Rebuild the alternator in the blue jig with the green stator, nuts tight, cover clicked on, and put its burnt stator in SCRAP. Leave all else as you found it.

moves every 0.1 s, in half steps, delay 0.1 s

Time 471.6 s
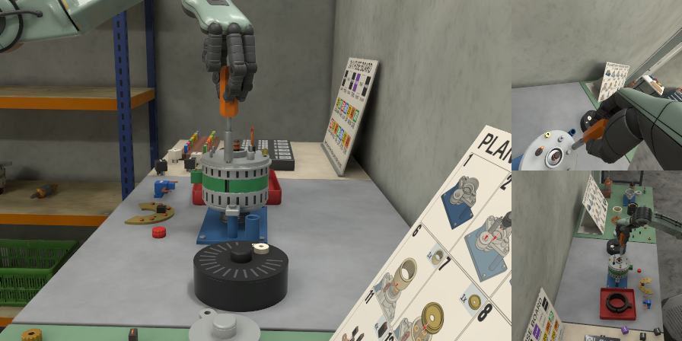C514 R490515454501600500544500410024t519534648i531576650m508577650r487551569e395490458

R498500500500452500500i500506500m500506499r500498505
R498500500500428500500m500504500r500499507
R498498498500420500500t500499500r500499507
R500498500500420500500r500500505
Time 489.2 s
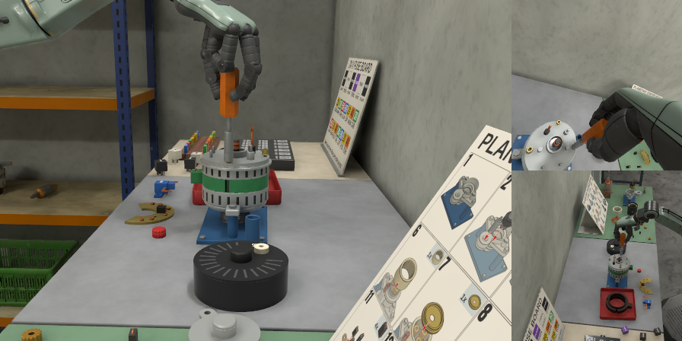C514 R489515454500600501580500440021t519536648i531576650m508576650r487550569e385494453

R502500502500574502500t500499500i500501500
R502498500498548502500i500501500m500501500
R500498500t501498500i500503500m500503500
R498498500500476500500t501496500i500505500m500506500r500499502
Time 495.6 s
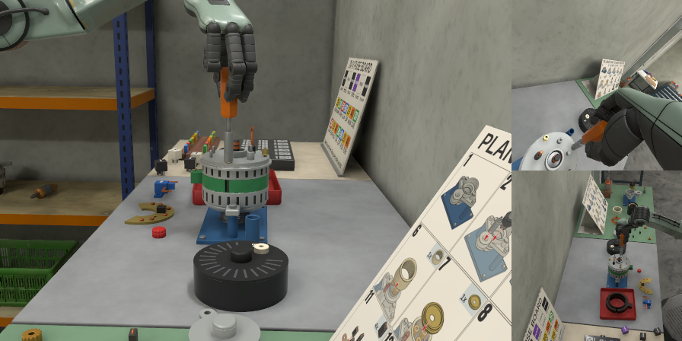C514 R490515454500600500541500409034t519530648i531583650m508582649r487548579e396489458

hold
hold
R500500500500470500500
R500500500500440500500
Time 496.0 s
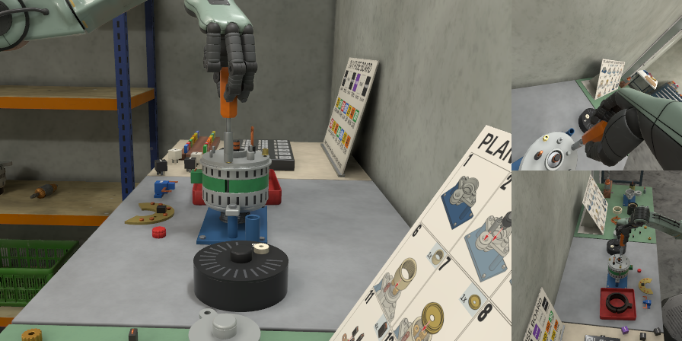C514 R490515454500600500541500409034t519530648i531583650m508582649r487548579e396489458

R498500500500428500500
R498500500500426498500
R498500500500424498500
R500500500500424498500
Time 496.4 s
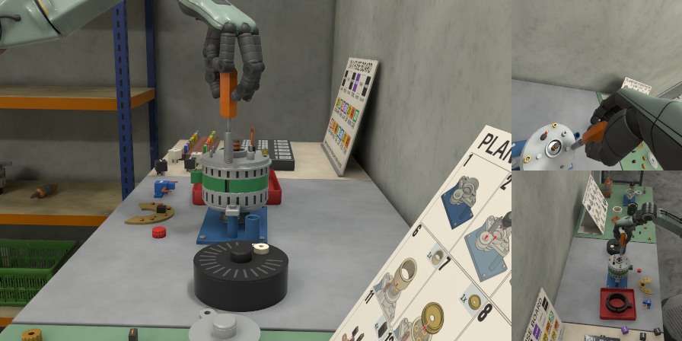C514 R490515454499600500580500440034t519530648i531583650m508582649r487548579e386493453

R500500500502426498500
R500500500502428500500
R500498498500430500500
R500500498500430498500
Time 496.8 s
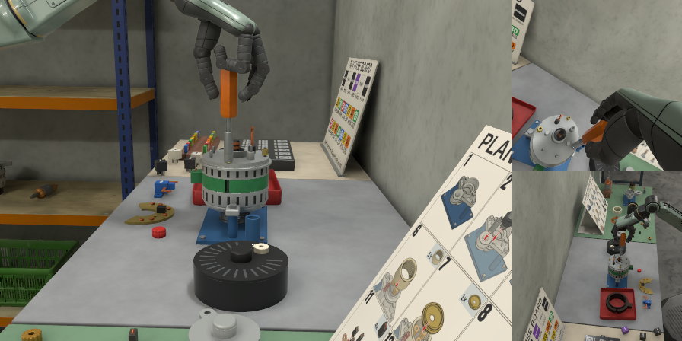C514 R490515454499600500600501492034t519530648i531583650m508582649r487548579e382495448

R500500500502428498500
R500500500502426500500
R500500498502424500500
R502500498502424500500i500497499
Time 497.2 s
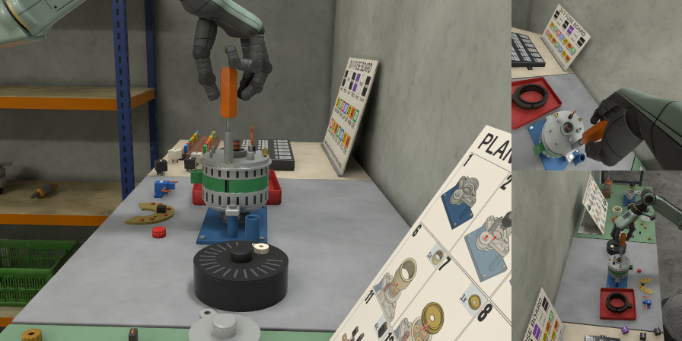C514 R489515454500600499589500545034t519530648i531583650m508582649r487548579e387493444

R502500500500426502500t500503500i500494499m500496500
R500498500500428502500t500507501i500494500m500493501
R500498500502450500500t500510500m500496500
R500498500502480500500t500504500i500496500m500495500
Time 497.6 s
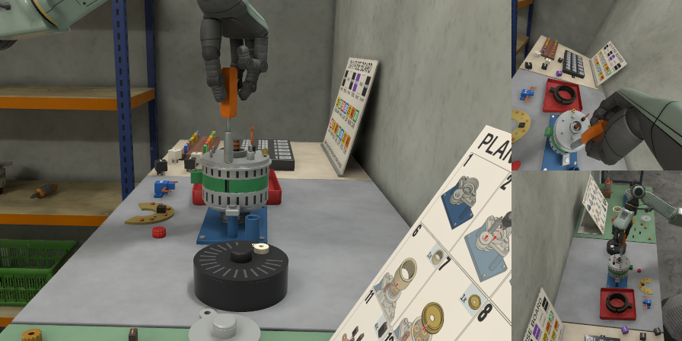C514 R490515454500600499551500586027t519533648i531578650m508579650r487548579e399488439

R498500500500520502500t500501499i499498499m500498499
R498500500500556502500t501507498i499495499m500495498r500500498
R498500502500572500500t502515496i499494498m500493497r500500496
R498500502500574498500t502518495i499492498m500492497
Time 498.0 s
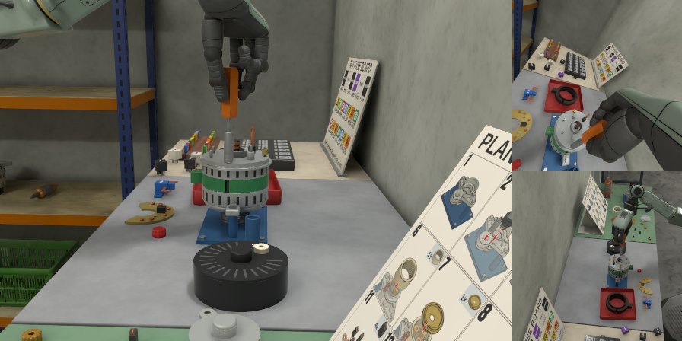C514 R490515454499600500560500580022t519535649i531576650m508576650r487548579e397489440

R500500500500576498500r500500496
R500500500500576500500t502517495i499491497m499492497r500500497
R500498500498574500500r500500497
R500498502498572500500r500501497
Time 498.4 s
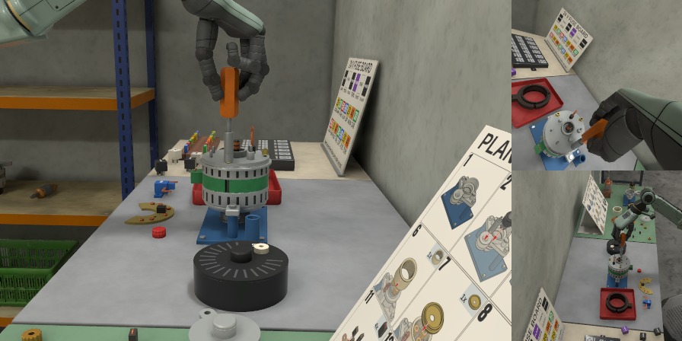C514 R489515454499600501594500535020t519537648i531576650m508575649r487548574e385494444

R502500502498572500500
R502498500498572500500t503517495i498492498r500501497
R500498500498572500500
R500498500500574500500t504516496m500493498r500501498
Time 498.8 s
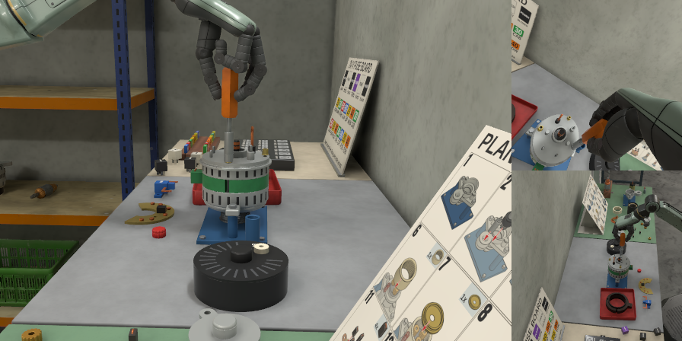C514 R489515454499600500598501481020t518537648i531576650m508575649r487549570e382495449

R502498502500574500500t502508498i500496499m500497499r500501500
R502500502498574500500t499500500i501500500m500500499r500500501
R500500500498576500500t499499500m500501500
R500498500498576502500i500501500r500499501
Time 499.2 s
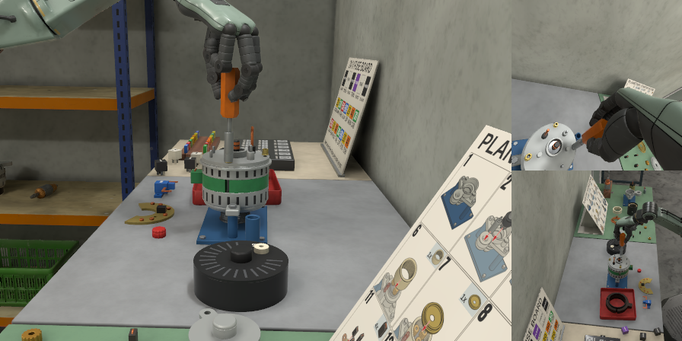C514 R490515454500600501573500432021t518536648i531576650m508576649r487550569e387493454

R502498500498556502500t501500500m500501500
R502500502500526502500t501499500i499502500m500501500
R500500500500488502500t501495500i500505500m500505500r500500501
R498498500500452500500t501494500i500505500m500505500r500499505
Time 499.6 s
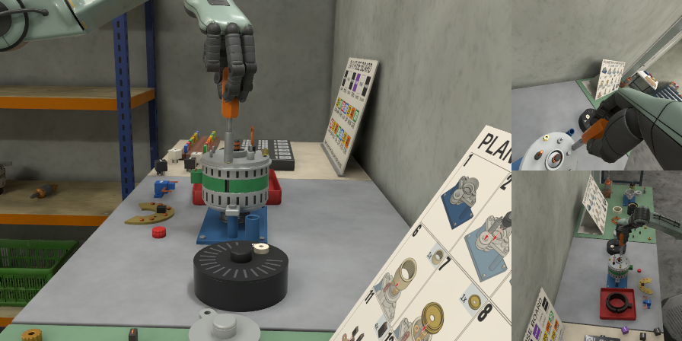C514 R490516454500600500541500409024t518535648i531578650m508577650r487549570e396489458

R498498500500432500500t501496500i500503500m500504500r500499507
R498500500500426500500t501499500m500502500r500499506
R500500500500426498500r500500504
R500502500502424498500
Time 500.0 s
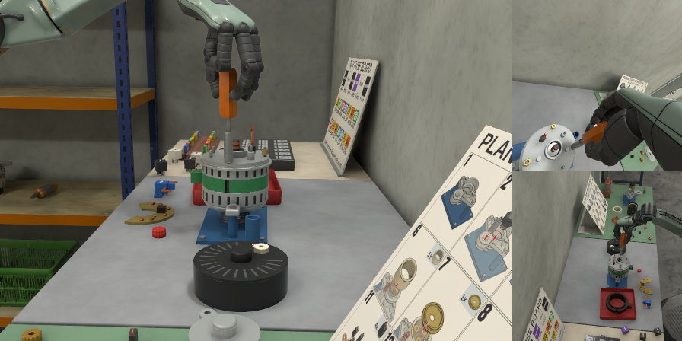C514 R489515454499600500576500435034t519529649i531582650m508582650r487548577e387493454

R500500500502426500500r500500502
R500500498500428500500
R500500500500428498500
R500500500502428498500
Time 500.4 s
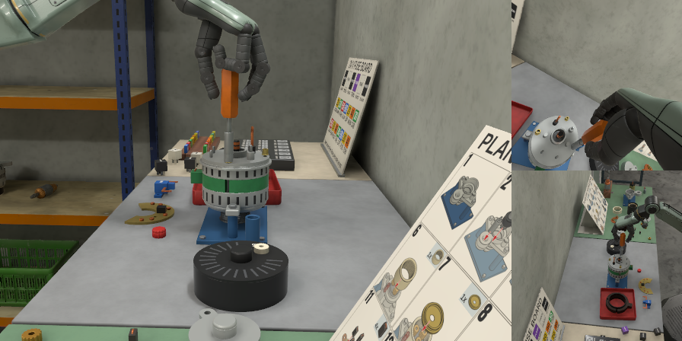C514 R490515454499600499599501486034t519529649i531582650m508583650r487548580e382495448

R500500500502428500500
R500498498502428500500
R500500498502426500500
R500500500502426500500
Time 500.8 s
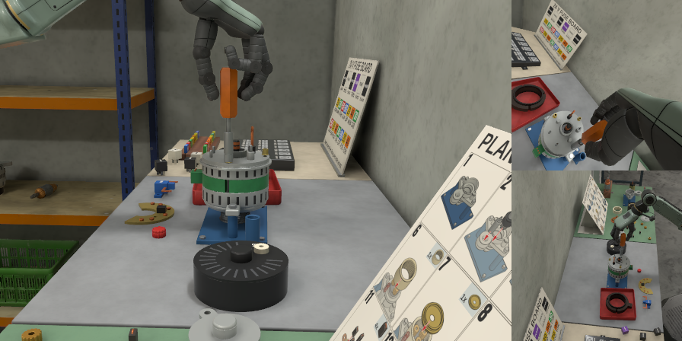C514 R489515454500600500592500540034t519530649i531582650m508583650r487548580e386494444

R500500500500426500500t500503500i500497500m500497500
R500500500500426500500t500506500i500495500m500494500
R500498500502438502500t500509500i500495500
R500498500502466502500t500504500i500495500m500495500
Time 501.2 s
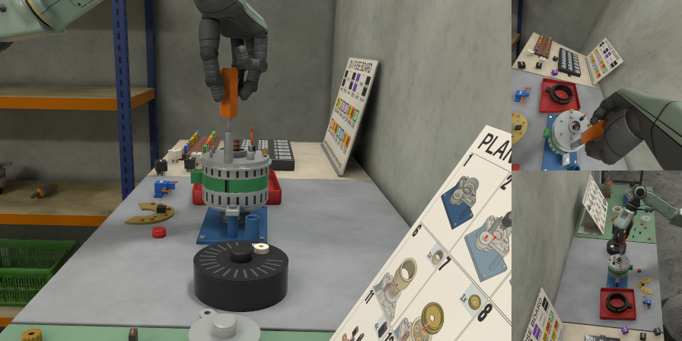C514 R490515454501600499556500583028t519532649i531580650m508580650r487548580e397489439

R500500500500502502500t500499500i500494500m500495500
R498500500500542502500t500504499i499497499m500498499r500500499
R498500502500568500500t501513496i499496498m500497498r500500497
R498500502500574500500t503521494i499495498m500495497r500500496
